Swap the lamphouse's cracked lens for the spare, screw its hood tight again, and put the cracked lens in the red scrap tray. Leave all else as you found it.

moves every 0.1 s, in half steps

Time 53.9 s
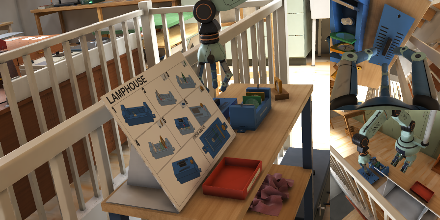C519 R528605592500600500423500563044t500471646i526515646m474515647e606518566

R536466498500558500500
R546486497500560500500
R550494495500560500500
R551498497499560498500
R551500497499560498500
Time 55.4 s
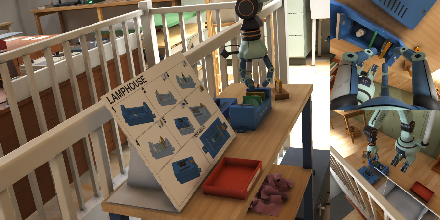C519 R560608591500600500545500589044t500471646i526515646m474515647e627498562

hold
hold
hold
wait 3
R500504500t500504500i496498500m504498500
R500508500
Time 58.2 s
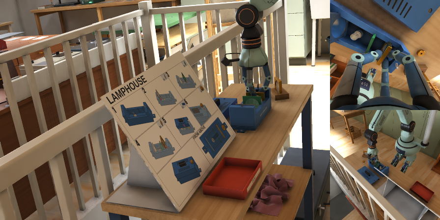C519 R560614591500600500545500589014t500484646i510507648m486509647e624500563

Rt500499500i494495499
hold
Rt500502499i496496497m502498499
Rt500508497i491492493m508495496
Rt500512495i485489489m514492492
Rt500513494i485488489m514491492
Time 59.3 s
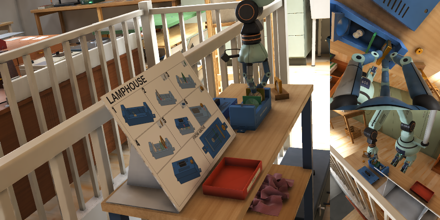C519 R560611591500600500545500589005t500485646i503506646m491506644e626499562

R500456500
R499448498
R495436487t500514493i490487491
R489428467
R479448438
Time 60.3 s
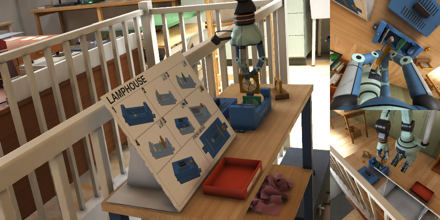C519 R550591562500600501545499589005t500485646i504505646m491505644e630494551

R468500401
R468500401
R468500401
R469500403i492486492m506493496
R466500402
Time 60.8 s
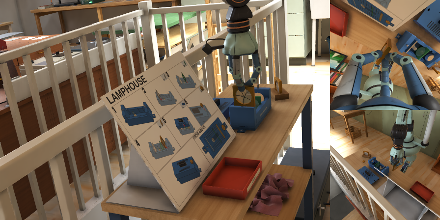C519 R543591538500600500545500589005t500485646i504505645m491505644e623497543

R465500400
R467500399
R468500401
R469500403500500500500
R467500404t500515492i493485492m505493496
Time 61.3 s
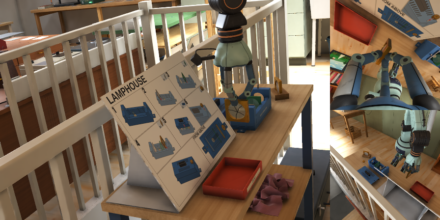C519 R533591507500600501545499589005t500485646i504505646m491505644e613505531

R467502404
R467508404
R471524415
R477542430
R485556453
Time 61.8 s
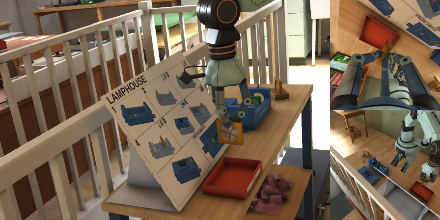C519 R525596483500600501545499589005t500485646i504505646m491505644e603518518

R492562477
R497552490i494485493m504493497
R498538497
R500520500
Rt500516491
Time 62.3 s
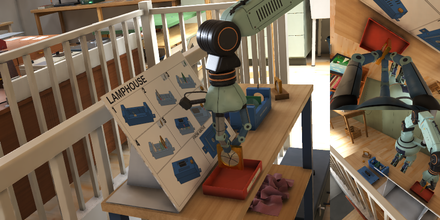C519 R524608480500600500545500589005t500484646i504505646m491505644e600524515

hold
hold
hold
R499512503496500497500
R496526505493500495500
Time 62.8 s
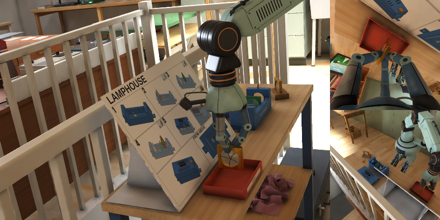C519 R524609480501600499545501589005t500485646i504505646m491505645e600524516

R496532505494500497500m503492497
R499530503
R503526501
R500518500
hold
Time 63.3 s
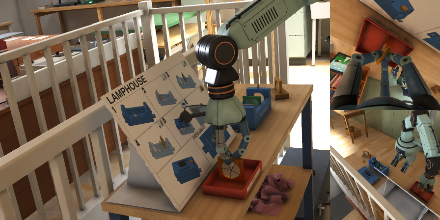C519 R524616481502600496545502589005t500484646i504505646m491505645e598527516

hold
R500500500
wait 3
Rt500514493i494489494m503495498
R500502500t500506497i498495498m501497499
Rt500499500i501500500m499500500
R500504500t500497500i503501500m497501500
Rt500496500i504502500m496502500
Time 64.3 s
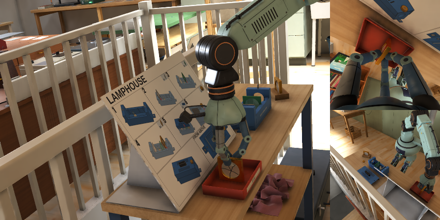C519 R524617481502600496545502589010t500481647i505506646m489506645e598527516

R500502500t500487500i520510500m486508501
Rt500486500i522510500
Rt500493500i516507501
Rt500501500i506502501m496503501
Rt500503500
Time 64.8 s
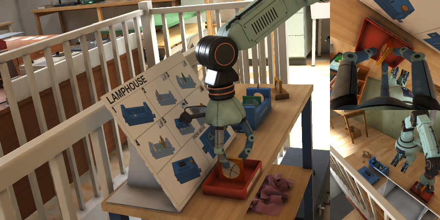C519 R524617481502600496545502589040t500471647i524515647m476513646e598527516

hold
hold
hold
R500490500
R500476500
R501462502
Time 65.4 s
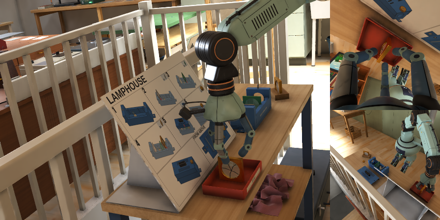C519 R524614481502600496545502589040t500472647i524514647m476514646e599526517

R502454503499502498500
R511448524499506498500
R522446552500510500500
R535462574502516499500
R542484591502520499500
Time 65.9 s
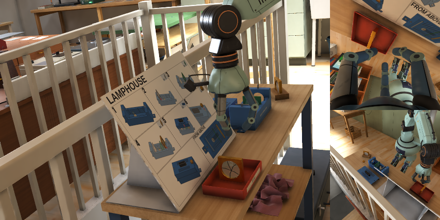C519 R528602491502600496552502585040t500472647i524514647m476514646e605515524

R544498595502520499500
R545500596502520499500
R545500596502520499500
R543500597503520498500
R544500599503520498500
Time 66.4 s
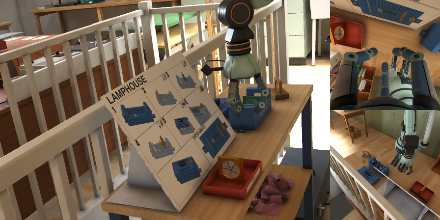C519 R541602520502600497569501572040t500472647i524514647m476514646e616502537

R545500596502520499500
R545500596502520499500
R543498597502520499500
R543498597502520499500
R544500595502520499500
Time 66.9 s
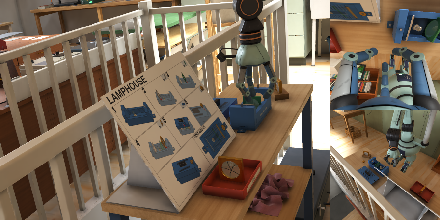C519 R552601545501600497580501559040t500472647i524514647m476514646e627495547

R544500595503520498500
R545500596503520498500
R544500595503520501500
R543500597503520501500
R542500596502520499500
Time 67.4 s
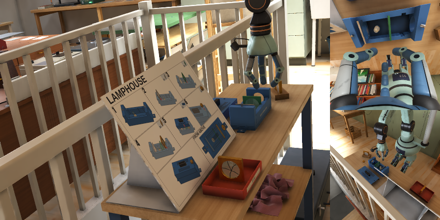C519 R565602574500600498591501541040t500472647i524514647m476514646e635492554

R542500596502520499500
R542500596502520499500
R544500595502520499500
R543500597504520500500
R543500597504520500500
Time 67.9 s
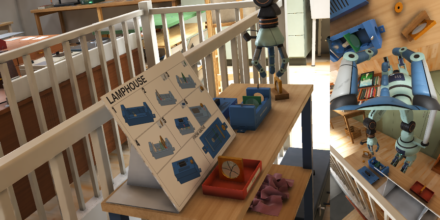C519 R575602598500600499597500525040t500472647i524514647m476514646e638492561

R542500596502520499500
R542502596502520499500
R538514584503518501500
R533528571503516501500
R519534547502510499500
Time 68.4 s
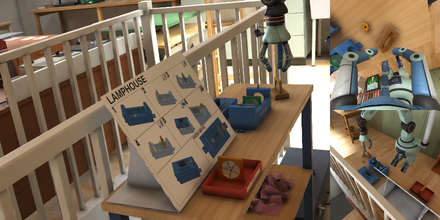C519 R587606623499600499600501506040t500472647i524514647m476514646e638495570

R509534520
R503524505
hold
hold
hold
hold
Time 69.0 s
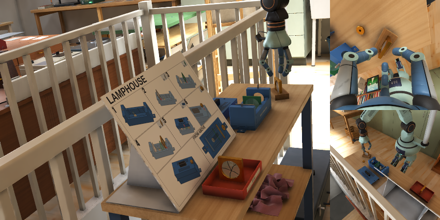C519 R587610625500600500600500506040t500472647i524514647m476514646e636497573

R498514501
R499526503
R499530503
R501526502
R500516500
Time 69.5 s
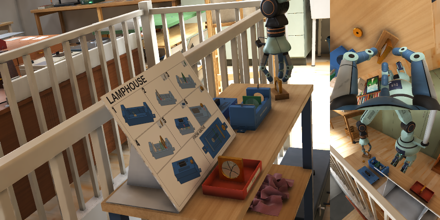C519 R587615625500600500600500506040t500472647i524514647m476514646e634499575

hold
hold
hold
Rt500505500i496497500m504498500
hold
Rt500505500i495497500m504498500
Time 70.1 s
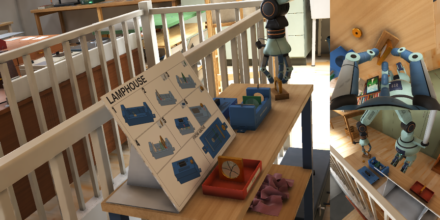C519 R587616625500600500600500506032t500476647i521512647m479512646e634499575

Rt500505500i495497500m504498500
Rt500505500i495497500m504498500
Rt500505500i495497500m504498500
Rt500505500i495497500m504497500
Rt500505500i495497500m504497500
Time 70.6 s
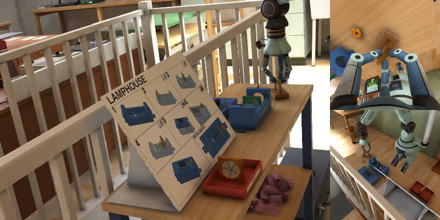C519 R587616625500600500600500506018t500483647i514508647m484509647e634499575

Rt500505500i495497500m504497500
Rt500500499i499499499m504498500
Rt500499500m505497500
Rt500504499i496497498m503498499
Rt500510496i490493495m507495495
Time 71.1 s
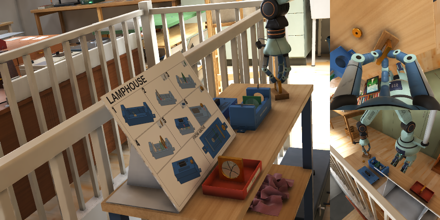C519 R587616625500600500600500506012t500484647i511507646m489507647e634499575

Rt500515493i484490491m512492492
R500494500t500515492i485489490m513491491
R500482500i488490492
R500472500i490490493
R500468500500498500500t500514493
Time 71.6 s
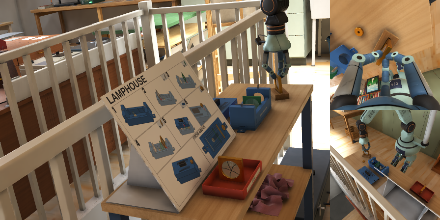C519 R587612625500600500600500506005t500486647i505506644m493506644e635498574

R500456500502494499500i491490493
R499440498501488497500
R491428489502476495500
R478422473502464495500
R461434455502454492500i491489493m508491494
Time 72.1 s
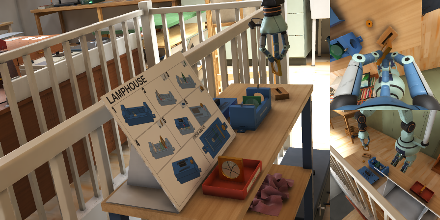C519 R584594621503600502596496528005t500486647i505506645m493506644e639493568

R447458438503448489500
R438480429500446488500
R436494426498446488500
R436500423498444488500
R436500423498446488500i492488493m508491494
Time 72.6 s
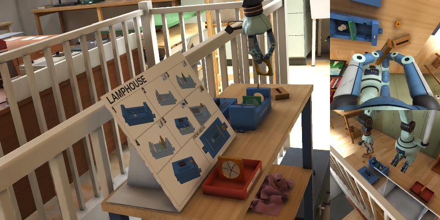C519 R567590601513599507568486572005t500485647i505506645m493506644e633494562

R439508429498450488500
R448524440497458490500
R463540459496470493500
R483548482498486497500
R495546496
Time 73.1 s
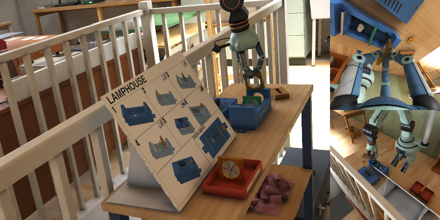C519 R558599590518598510544483588005t500485647i505506645m493506644e622500559

R499538498t500515492i493488493m507490494
R500524500
R502510499
hold
hold
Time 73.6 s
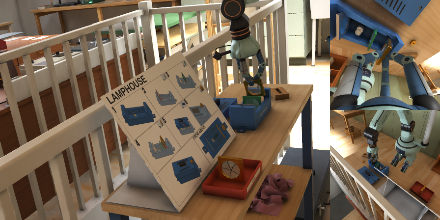C519 R558603589517598510545483588005t500485647i505506644m492506644e621502560

hold
Ri494487494
hold
hold
R498502501500498500500t500516492m506491495
R498506501497494499500
